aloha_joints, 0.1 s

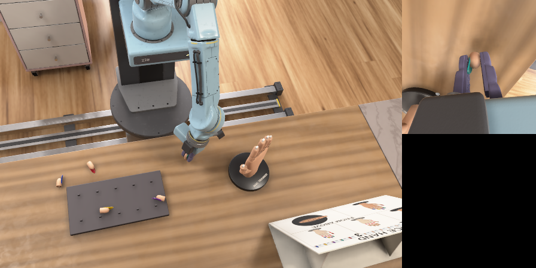R joints -12 48 -8 95 -25 37 70, 636 18 40, 14 -23 -96, -87 -49 -1, 15. Torso joints 500. Base. Camera 1141 -174 1129, -46 20 -87, 23 97 10
[-0.211, 0.834, -0.148, 1.657, -0.429, 0.649, 1.224, 0.21, 0.500, 0.000, 0.000, 0.000]

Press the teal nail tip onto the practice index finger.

[-0.243, 0.789, -0.141, 1.578, -0.446, 0.799, 1.167, 0.00, 0.501, 0.000, 0.000, 0.000]
